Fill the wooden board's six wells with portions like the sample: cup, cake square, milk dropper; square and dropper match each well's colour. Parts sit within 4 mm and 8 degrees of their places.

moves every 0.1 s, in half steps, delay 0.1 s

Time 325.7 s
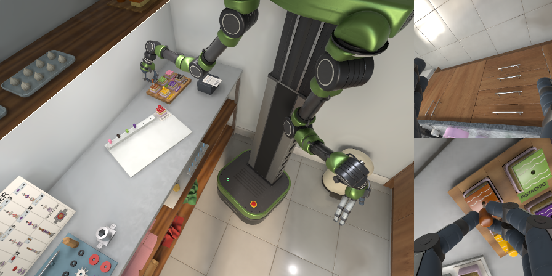C555 R400752547502600506585495552006t500488645i512512647m488511647e485694504 L634726321509590458583516553126t500575645i512426647m488426647e597707412

R502510498
R502510498
R502510500
R502510500
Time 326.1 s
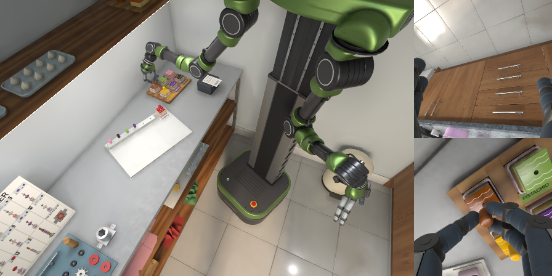C555 R400754547502600506585495552006t500488645i512512647m488511647e485694504 L634726321509590458583516553126t500575645i512426647m488426647e597707412

R504510501
R504510501
R504510501
R504510501t500503499m500496498
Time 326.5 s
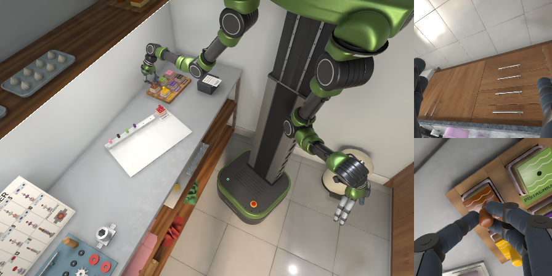C555 R400756547502600506585495552006t500488645i512512647m488511647e485694504 L634726321509590458583516553126t500575645i512426647m488426647e597707412

Rt500501500i500499500m500499500
Rt500499500i500501500m500501500
Rt500498500i500502500m500502500
Rt500497500i500504500m500503500
